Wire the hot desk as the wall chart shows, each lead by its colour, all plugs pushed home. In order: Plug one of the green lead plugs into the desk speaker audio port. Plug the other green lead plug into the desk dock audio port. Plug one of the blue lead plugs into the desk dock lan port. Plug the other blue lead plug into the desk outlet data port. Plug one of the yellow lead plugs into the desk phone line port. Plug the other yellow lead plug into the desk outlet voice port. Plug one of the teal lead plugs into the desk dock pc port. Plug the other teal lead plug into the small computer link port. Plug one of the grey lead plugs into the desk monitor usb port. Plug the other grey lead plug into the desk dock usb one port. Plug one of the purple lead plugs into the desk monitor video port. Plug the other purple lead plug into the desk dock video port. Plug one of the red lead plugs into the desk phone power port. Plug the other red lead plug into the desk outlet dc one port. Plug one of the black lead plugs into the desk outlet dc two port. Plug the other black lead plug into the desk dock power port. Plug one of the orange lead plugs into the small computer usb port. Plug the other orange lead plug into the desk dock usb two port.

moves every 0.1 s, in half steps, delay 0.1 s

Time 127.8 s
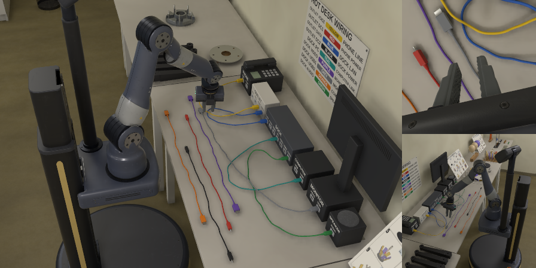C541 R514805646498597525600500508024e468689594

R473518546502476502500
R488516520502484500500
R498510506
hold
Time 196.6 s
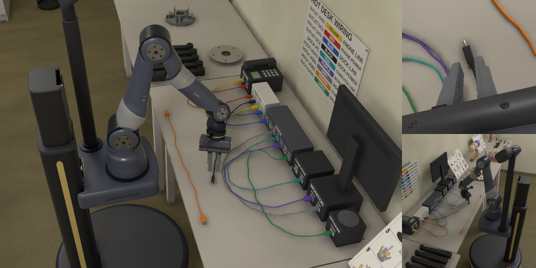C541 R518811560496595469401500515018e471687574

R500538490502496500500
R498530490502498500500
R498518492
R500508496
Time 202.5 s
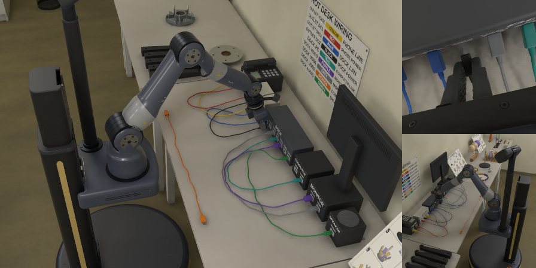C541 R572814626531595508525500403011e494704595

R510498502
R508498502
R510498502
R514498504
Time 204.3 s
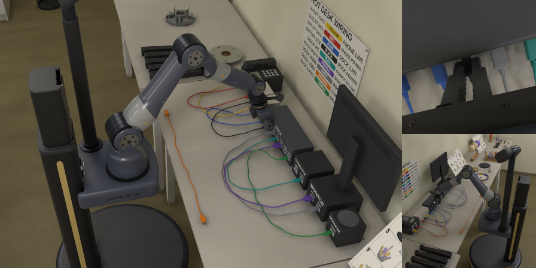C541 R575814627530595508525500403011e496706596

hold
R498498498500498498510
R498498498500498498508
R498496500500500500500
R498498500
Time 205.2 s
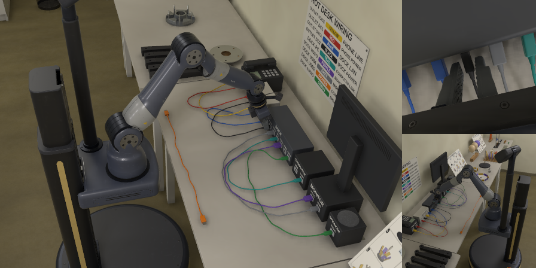C541 R574812627531595507524500403019e494704595

R447466425500532502500
R438476399500540502500
R434484381500544502500
R430488373500546502500
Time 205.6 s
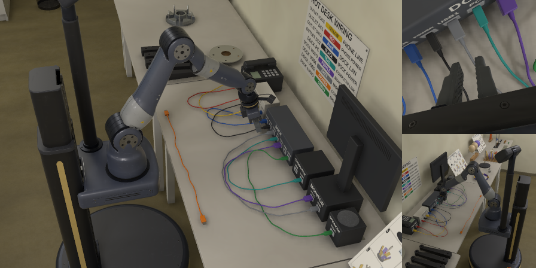C541 R563806612531595500502500400019e484695588

R428494369500546502500
R428498367500546502500
R428500367500548504503
R426500365500550504500
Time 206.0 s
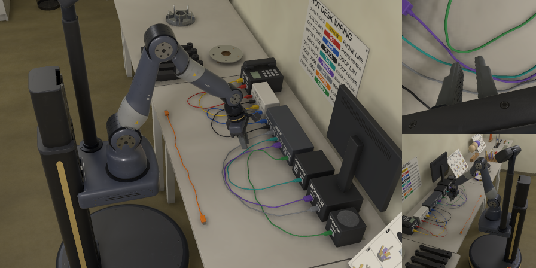C541 R548804584529595491468501405019e473688578

R426500363500550502500
R426500363500548502500
R428500365500548502500
R428502367500548502500
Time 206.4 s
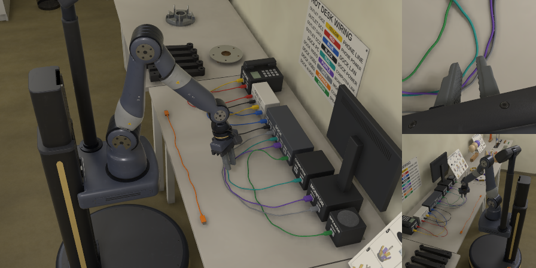C541 R532804556522596483437501423022e463685569

R430504369500548502500
R430506369500548502500
R438512381500544502500
R446518401500542502500
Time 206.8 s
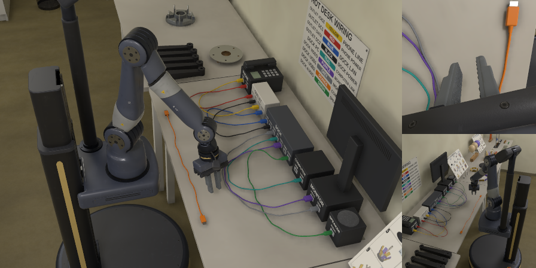C541 R517805528515596478414501449022e458684563

R465520431500534502500
R481520462498524502500
R494514486498512500500
R498506496
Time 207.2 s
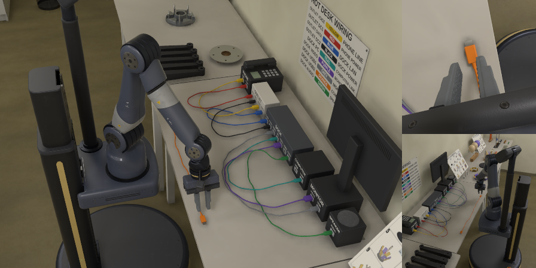C541 R508809513508597476404501473022e461685556

R500502498500502500500
hold
hold
hold
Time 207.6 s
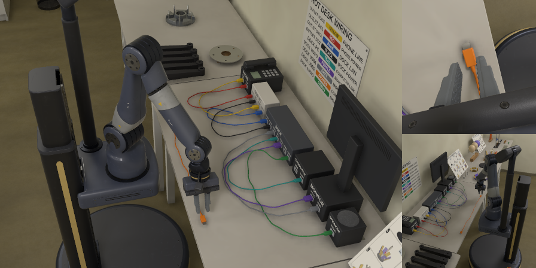C541 R508810513507597475403501475022e462686555

hold
R502500502
hold
R500500500
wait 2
R500512500
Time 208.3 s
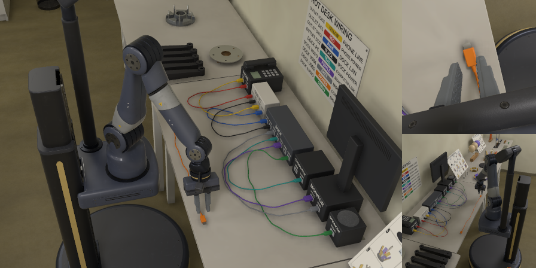C541 R508810513507597475403501475022e462686555

R500526500500500502500
R500534498
R500534496
R500528494
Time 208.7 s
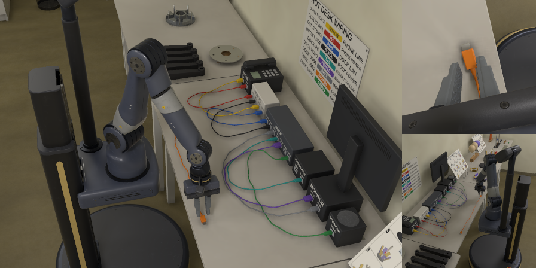C541 R508815513506597475403500475022e466687553

R500518496
R500508498
hold
hold
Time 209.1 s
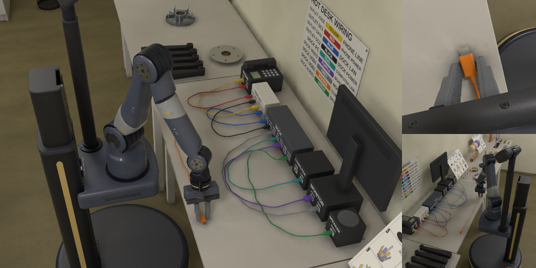C541 R508820512506597475403500475022e470689550

R500498500500498500478
hold
R500500500
hold
R500498500
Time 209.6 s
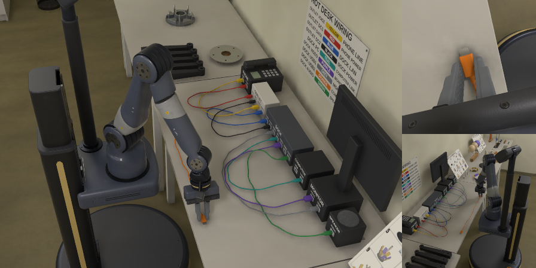C541 R508819512506597475403500474016e470689550

R500490500
R500476502498498500500
R502458504498492500500
R510446508500486500500
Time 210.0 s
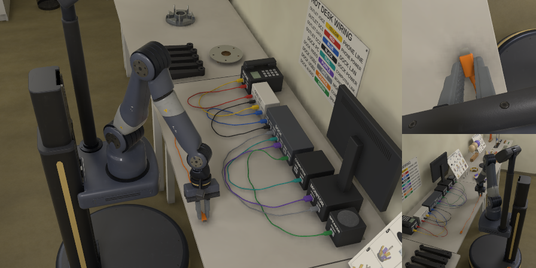C541 R509816512507596475404499473016e468688552

R532448521500476500500
R559458539500464500500
R583474557500452500500
R601484568500444500500
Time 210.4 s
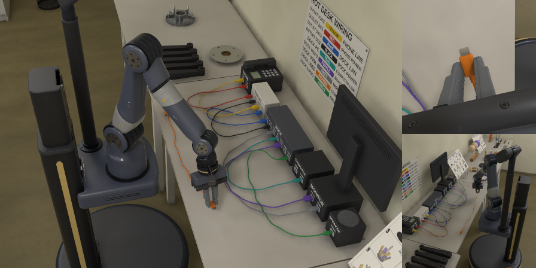C541 R518806518512596476412499452016e462685558

R607492572500442500500
R611496576502440500500
R613500576502440500500
R613500576500438498500
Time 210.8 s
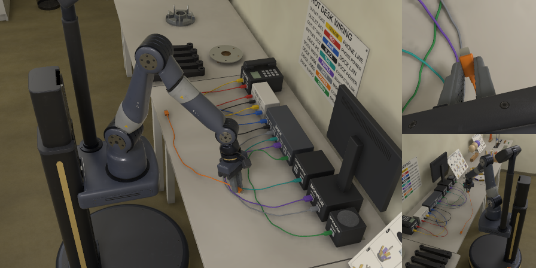C541 R541804534520597484441499419016e470687561

R611502574500440498500
R611502574502440498500
R611506574502440498500
R605508570500442498500
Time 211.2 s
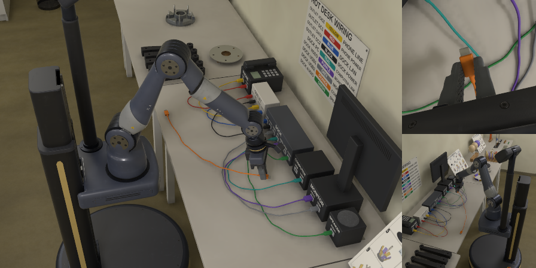C541 R566805550526597494482499402016e484694563

R593516560500448500500
R577522549502456500500
R549530529502470498500
R526534514500480498500
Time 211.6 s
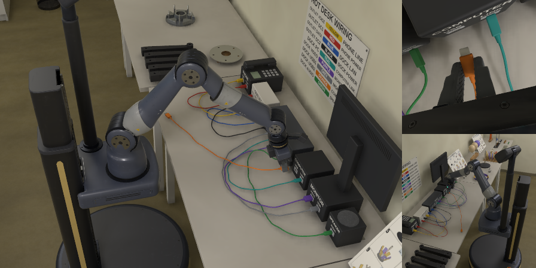C541 R585808562526597504518500402016e498703566

R512528504500488498500
R506518500500494500500
hold
hold
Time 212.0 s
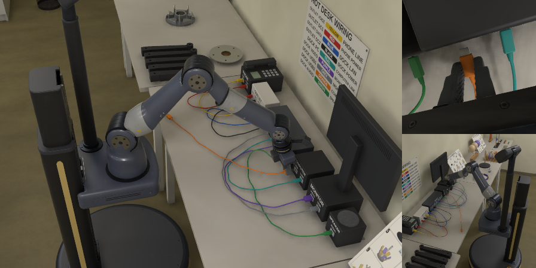C541 R587814563525596506526500403016e503708566

hold
hold
hold
R496498498
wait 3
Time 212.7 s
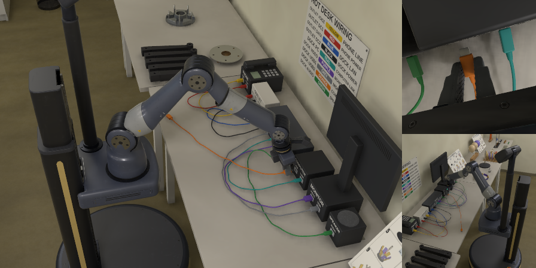C541 R587814563525596506526500403016e503708565

R500498500
R504498500500500498500
R506498500
R506498500502500498500
R506498500
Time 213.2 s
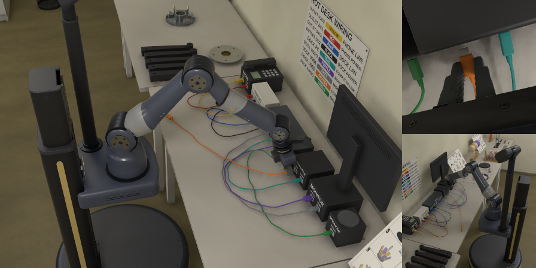C541 R588814563526596506526499403016e504708565

R508496502
R510496504
R510498504
R512498504
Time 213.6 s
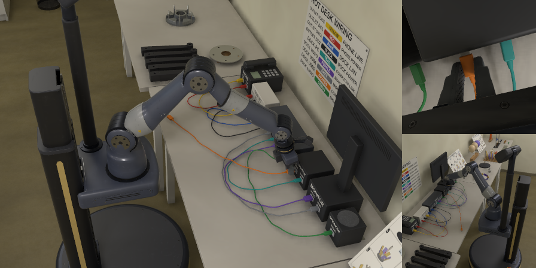C541 R590814563526596507526500403016e505709565

R514498504
R516498504
R520500506
R520500506
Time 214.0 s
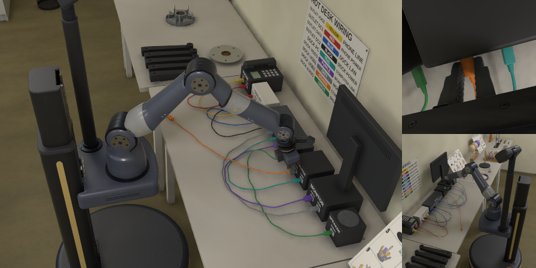C541 R591813564525596507526500403016e506710566

R520498506
R524500508
R502500500500500498500
hold
